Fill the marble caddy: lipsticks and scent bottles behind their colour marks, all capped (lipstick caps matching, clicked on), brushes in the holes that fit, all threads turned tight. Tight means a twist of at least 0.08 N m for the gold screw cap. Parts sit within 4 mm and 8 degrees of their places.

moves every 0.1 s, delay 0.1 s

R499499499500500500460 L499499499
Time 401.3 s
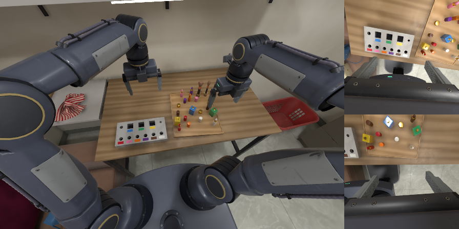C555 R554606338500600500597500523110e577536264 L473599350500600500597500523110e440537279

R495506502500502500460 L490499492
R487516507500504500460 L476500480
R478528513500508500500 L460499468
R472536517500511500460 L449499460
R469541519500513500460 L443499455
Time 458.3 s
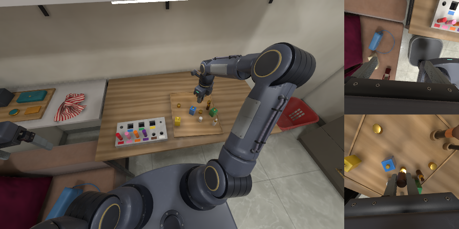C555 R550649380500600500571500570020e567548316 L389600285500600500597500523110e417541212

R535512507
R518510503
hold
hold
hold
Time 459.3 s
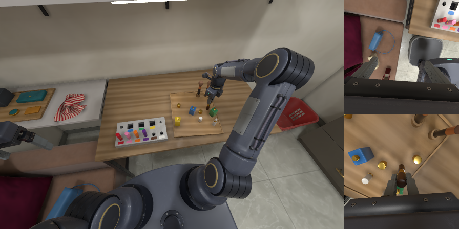C555 R561659382500600500571500570020e570553321 L389600285500600500597500523110e417541212

R501513499
R501511498
R501508498
R501510498
R501512498
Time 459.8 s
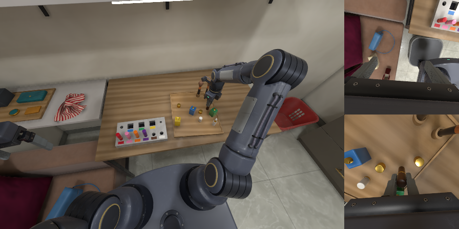C555 R561663383500600501571500570020e570555323 L389600286500600500597500523110e417541213

hold
hold
R500491498
R497470497
R484455492500498500500
R469454482500497500500
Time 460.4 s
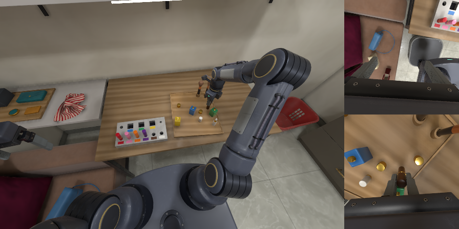C555 R559653381500600500571500570020e569550317 L389600285500600500597500523110e416541212

R457464474500496500500
R452475471500497500500
R449482469500497500500
R449487469500497501500
R447490468499496501500
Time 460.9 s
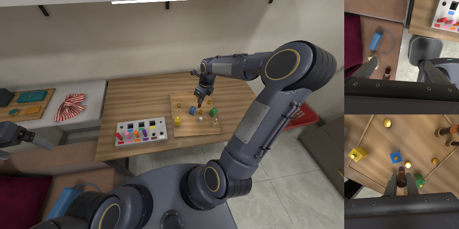C555 R534641367500600501567499575020e563541306 L389600285500600500597500523110e417541212

R447493469499496500500
R446496469500497500500
R447499468500497500500
R447501468500497501500
R448503469500497501500e480502508
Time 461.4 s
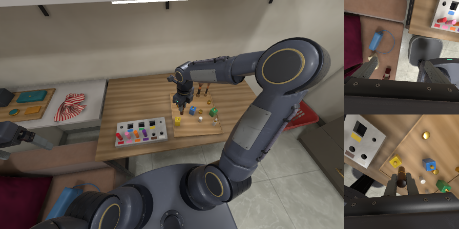C555 R507639352500600500562500578020e555539306 L389600285500600500597500523110e417541212

R447507468500496501500
R447510468500496500500
R450516470500497500500
R453522472500497501500
R467528480500497501500
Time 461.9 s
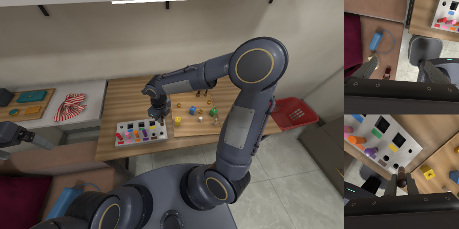C555 R480646336500600500557500582020e538542312 L389600285500600500597500523110e417541212

R480528487
R491519494
R498506498
R501500499500499500500
hold
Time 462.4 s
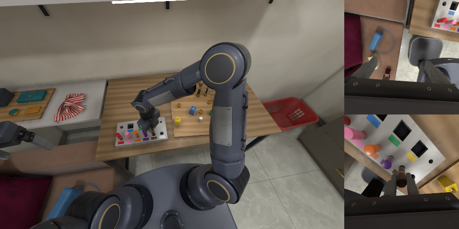C555 R474654333500600500556500583020e531545315 L389600285500600500597500523110e417541212

hold
hold
hold
R502499500
hold
hold
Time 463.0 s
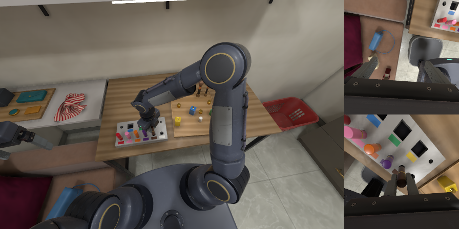C555 R474654333500600500555500583020e531545315 L389600285500600500597500523110e417541212

hold
R502503499
R502506499
R501508499
R501509499
R501509499
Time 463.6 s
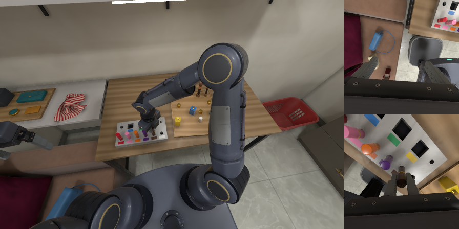C555 R474658333500600500555500583020e529546316 L389600285500600500597500523110e417541212

R501510500500500501500
R501509500
R501508500
R501504499
hold
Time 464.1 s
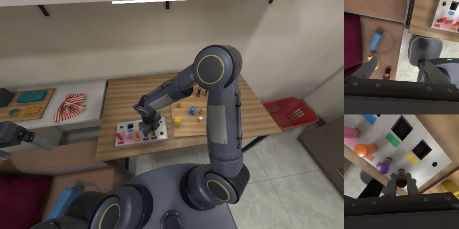C555 R474662333499600500555500583020e528547318 L389600285500600500597500523110e417541212

hold
R501499499500500500513
hold
hold
hold
hold
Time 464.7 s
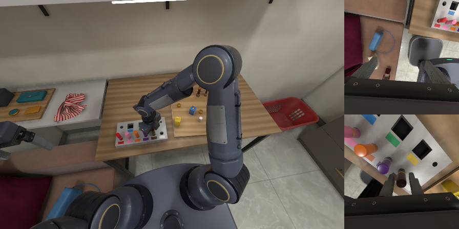C555 R474662333500600500555500583033e528547318 L389600285500600500597500523110e417541212

hold
hold
hold
R501497499
R501493499
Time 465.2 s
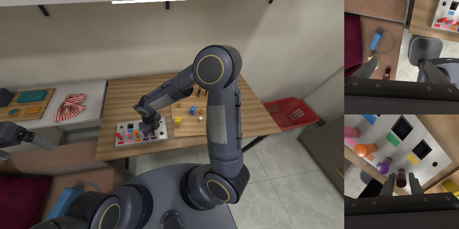C555 R474661333500600500555500583033e528547317 L389600285500600500597500523110e417541212

R501479499
R505467501500501500500
R523463508500502500500
R543470515500504500500
R557482520500505500500
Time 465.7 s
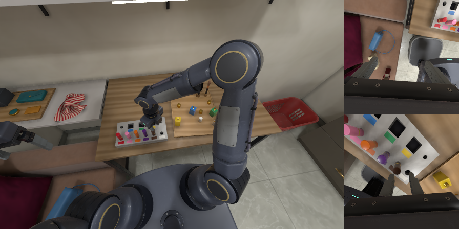C555 R483647336499600500558500582033e541541311 L389600285500600500597500523110e417541212

R563493521500505500500
R565501522500505500500
R565504522500505499500
R564506523500505499500
R564508523500505500500
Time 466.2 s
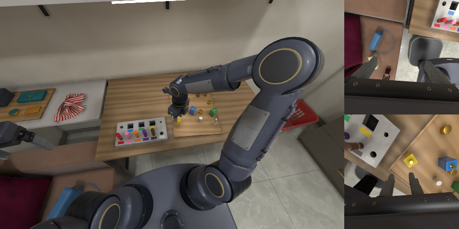C555 R519648349499600500566500575033e558539305 L389600285500600500597500523110e417541212

R564511523500506500500
R561512521500505499500
R553513518500504499500
R541513513500504500500
R522508507
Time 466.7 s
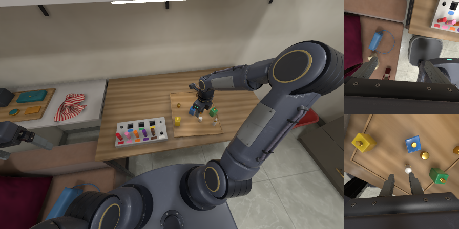C555 R544654358499600499571501570033e567542305 L389600285500600500597500523110e417541212

hold
R500500500501500499500
hold
hold
hold
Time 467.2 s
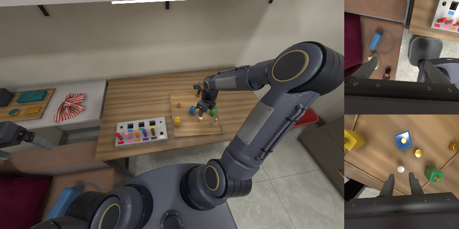C555 R546655358500600500572500570033e567542306 L389600285500600500597500523110e417541212

R500499499
R499499499
hold
R499499499
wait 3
R500520499
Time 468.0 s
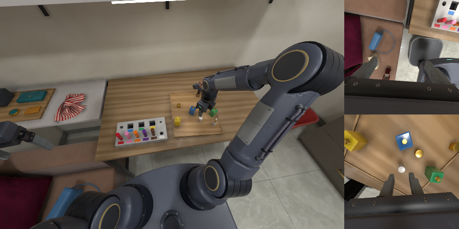C555 R545655358500600500572500570033e567542306 L389600285500600500597500523110e417541212

R500539499
R501544499
R501535499
R500520499
R500507499
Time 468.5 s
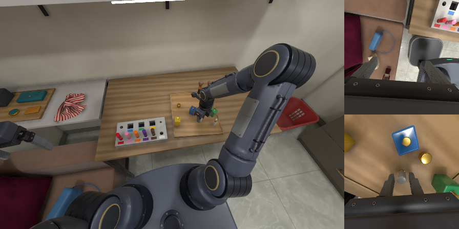C555 R545672358500600499572500570033e565549318 L389600285500600500597500523110e417541212

hold
hold
R501500500500500500467
R501501501
R501501500
hold
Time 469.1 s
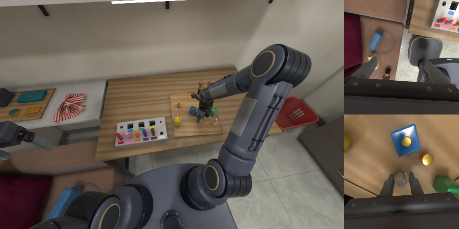C555 R545673359500600500572500570033e565549319 L389600285500600500597500523110e417541212

hold
hold
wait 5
R500498499
R503488498
R507477497
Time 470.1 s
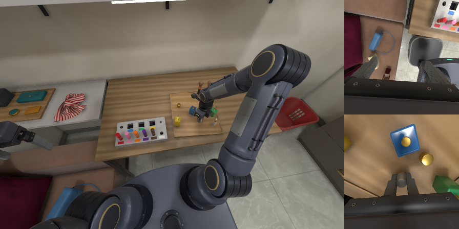C555 R546671358500600500572500570020e565549317 L389600285500600500597500523110e417541212

R517468494
R526465491
R533467489
R535473488
R534481489
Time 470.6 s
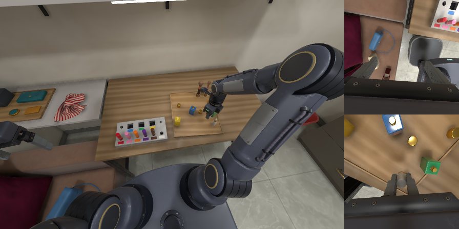C555 R559655354500600500572500570020e572541300 L389600285500600500597500523110e417541212

R527490491
R515496495
hold
hold
R500500499
hold
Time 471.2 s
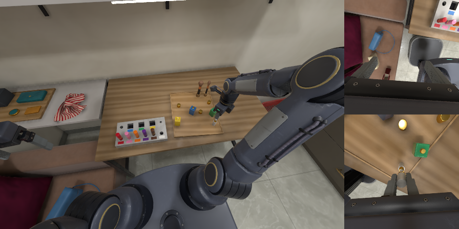C555 R566652352500600500572500570020e573540296 L389600285500600500597500523110e416541212

hold
hold
R501500500
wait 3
R499508499
R499516499
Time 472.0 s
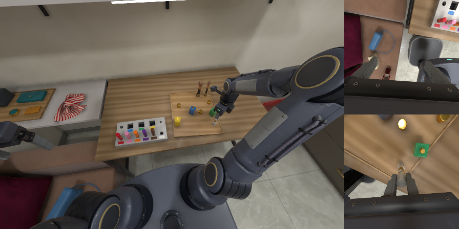C555 R566654352500600500572500570020e573540297 L389600285500600500597500523110e417541212

R499520499
R500517500
R501515499
R501514499
R500510499
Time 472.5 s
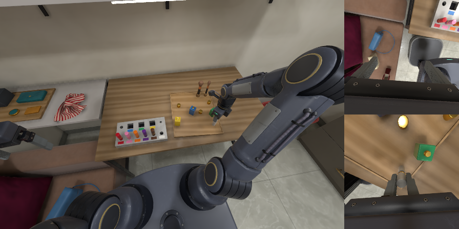C555 R566662352500600500572500570020e573543303 L389600285500600500597500523110e417541212

R500508498
R501510498
R501511498
hold
hold
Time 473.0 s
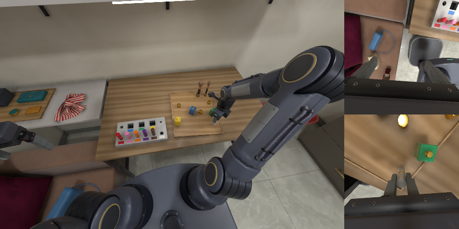C555 R566663352500600500572500570020e574543304 L389600286500600500597500523110e417541213

R499490498499499500500
R495469498
R480452496500497500500
R464450491500496500500
R450461488500496500500
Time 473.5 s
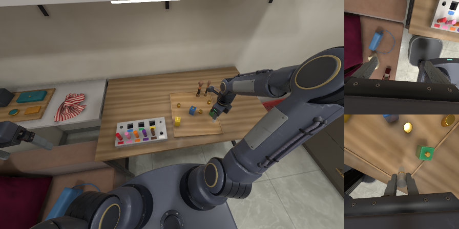C555 R558647350500600500569500572020e572538292 L389599285500600500597500523110e416541212

R442474486500496501500
R438485485500496501500
R436491485500495500500
R435498485500495500500
R435502485500496501500
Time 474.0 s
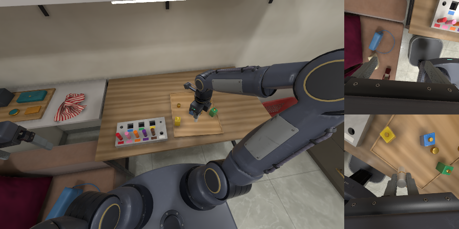C555 R526639343501600500563499578020e566536293 L389600285500600500597500523110e417541212

R437507485499496501500
R437511486500496501500
R439517486500496501500
R441522487500496501500
R455526489500496500500e463514529
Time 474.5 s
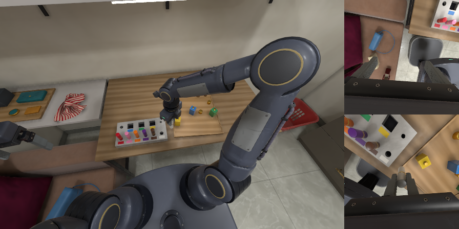C555 R491648336500600500557500582020e549540309 L389600285500600500597500523110e417541212

R470527493
R487518496500499501500
R497506499
hold
hold
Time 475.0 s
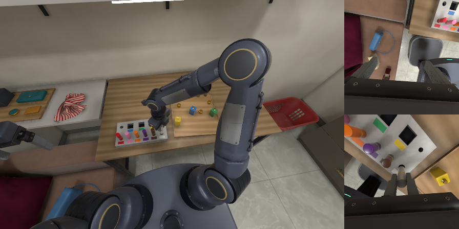C555 R486654335500600500556500583020e541544315 L389600285500600500597500523110e417541212

hold
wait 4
R501502500
R500506500
R500509499
R500509499
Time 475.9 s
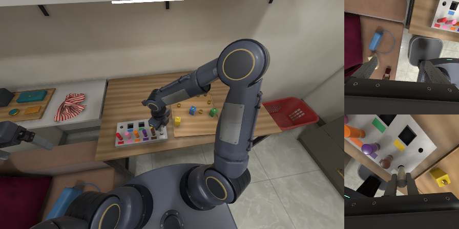C555 R486656335500600500556500583020e540545316 L389600285500600500597500523110e417541212

R501509499
R501510499
R501509499
R501508499
R501504499
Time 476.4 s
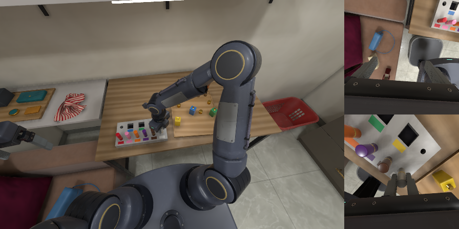C555 R486662335500600500556500583020e538546318 L389600285500600500597500523110e417541212

hold
hold
R501499500500500500517
hold
hold
R501499499
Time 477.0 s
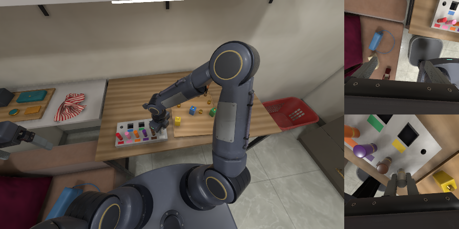C555 R486662335500600499556500583029e537547319 L389600285500600500597500523110e417541212

hold
hold
hold
hold
R501497499
